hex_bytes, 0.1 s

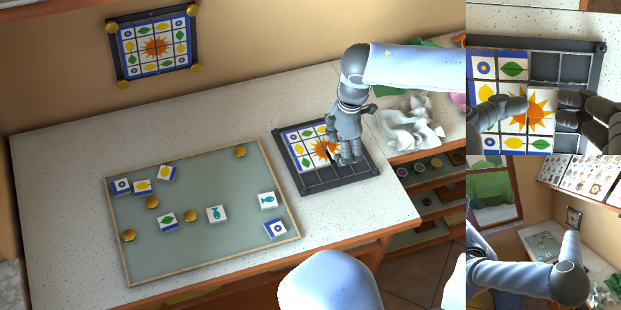R 301 1320 975, 0 100 0, 31 0 -95, 35, tips 0 -31 159, 15 27 161, -15 27 161. Base. Camera 1358, 1 81 59, 100 -1 0

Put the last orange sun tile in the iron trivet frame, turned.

7FA80783384E7EC801DCB800800800800800800800800800800800800
